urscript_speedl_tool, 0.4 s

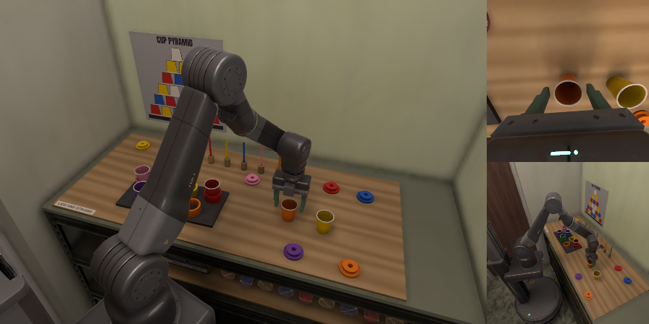R 141 759 780, 0 100 0, 95 0 -32, 72. Base. Camera 826, 0 60 80, 100 1 0

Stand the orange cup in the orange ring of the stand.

speedl(in_tool([0.000, 0.000, 0.000, 0.00, 0.00, 0.00]), a=5)
rq_move(152)
set_base([0.000, 0.000, 0.000])
